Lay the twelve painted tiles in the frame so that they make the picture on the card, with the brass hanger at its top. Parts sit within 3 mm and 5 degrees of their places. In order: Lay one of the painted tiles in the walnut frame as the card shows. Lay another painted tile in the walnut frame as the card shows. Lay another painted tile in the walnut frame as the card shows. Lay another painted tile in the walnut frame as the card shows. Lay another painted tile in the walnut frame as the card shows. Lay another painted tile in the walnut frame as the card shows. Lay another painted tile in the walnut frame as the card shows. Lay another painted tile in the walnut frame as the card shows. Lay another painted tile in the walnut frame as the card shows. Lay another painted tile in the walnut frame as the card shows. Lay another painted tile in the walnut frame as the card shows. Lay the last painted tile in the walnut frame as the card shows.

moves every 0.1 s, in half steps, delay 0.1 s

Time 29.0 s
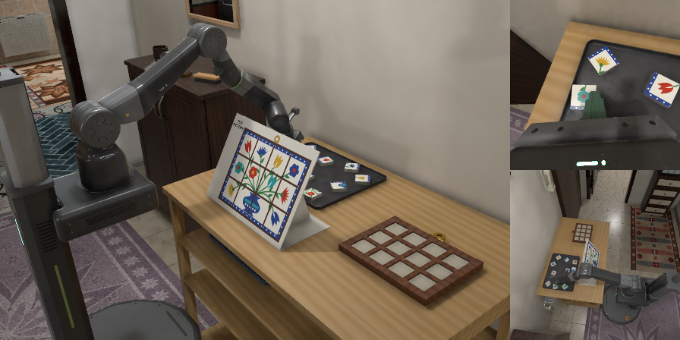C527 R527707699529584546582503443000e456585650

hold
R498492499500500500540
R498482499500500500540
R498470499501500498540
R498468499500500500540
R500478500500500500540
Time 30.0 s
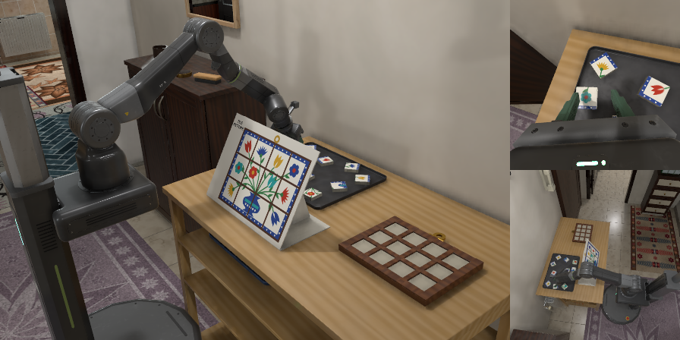C527 R526701699529584546582503443059e454580649

hold
R496498499498494499500
R494494500496488499500
R495490503494480500500
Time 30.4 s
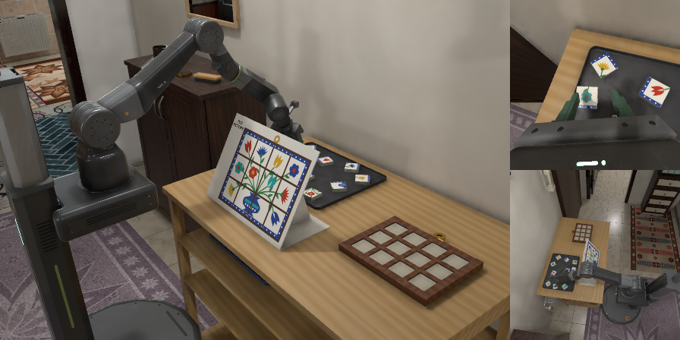C527 R526700699527585546584502447059e454580649

R494490505494472500500
R493492504492462500500
R491492503489454501500
R490492505491450501500
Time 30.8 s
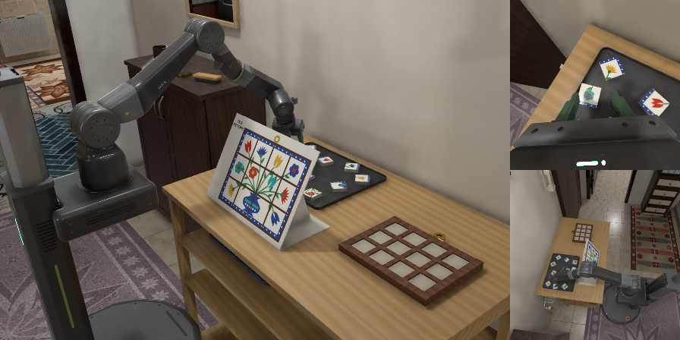C527 R525698700514588546596500471059e455581648

R492492506492448500500
R492492506494446500500
R490492505496446501500
R490494505498446501500
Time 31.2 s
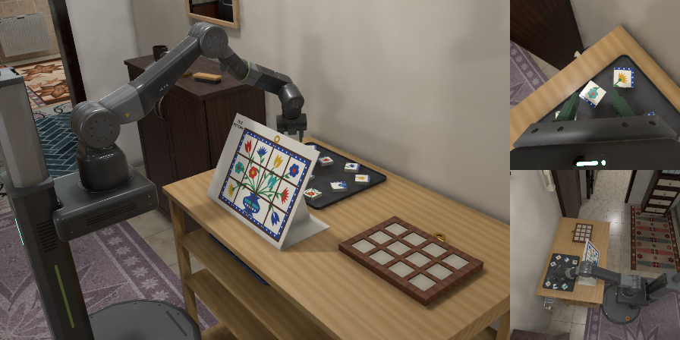C527 R523696701498590544600499506059e457584648

R490496505498446499500
R493498504500446500500
R491500503500446500500
R493504504502452501500
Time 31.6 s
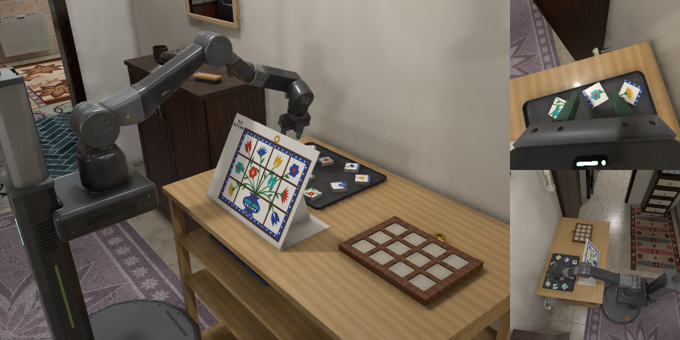C527 R522695702481590539589500545059e460591649

R493506504502458501500
R494510500502466501500
R494512500502474501500
R496514501502484501500
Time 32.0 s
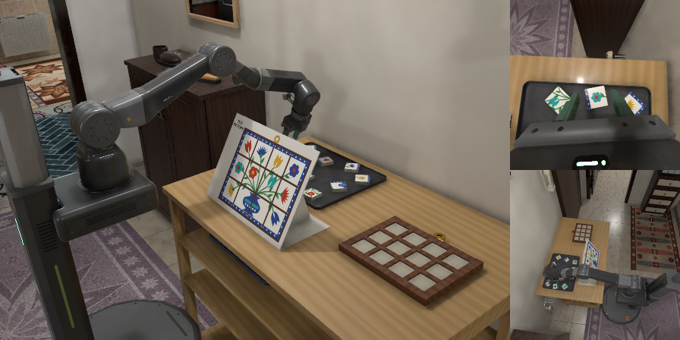C527 R520697703469589532571500570059e462602651

R498512501
R498508499502498501500
hold
R499500498500500500500
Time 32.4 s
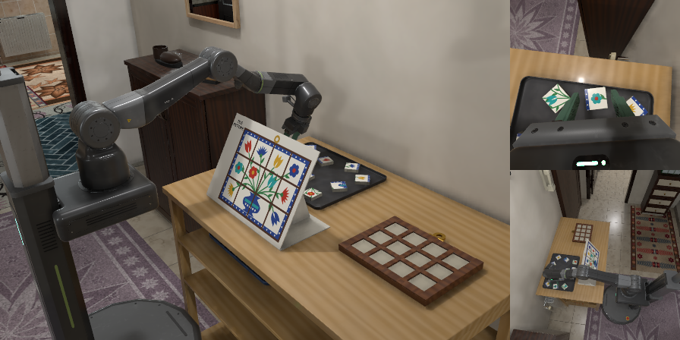C527 R520699703467589532569499573059e463604651

hold
R498500499
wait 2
R500516500
R501530498500498500500
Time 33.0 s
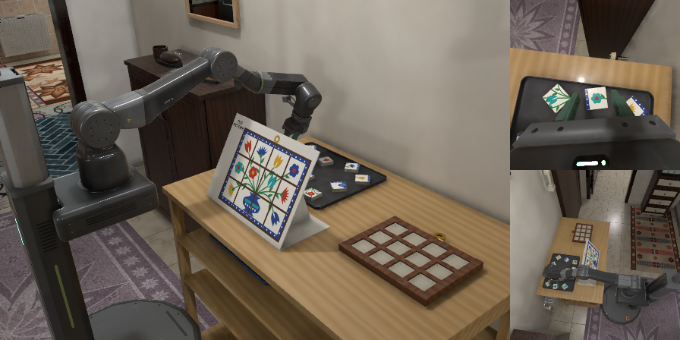C527 R520699703468589532569499573059e463605651

R501538498500496500500
R499536498500496500500
R499528498
R499518498
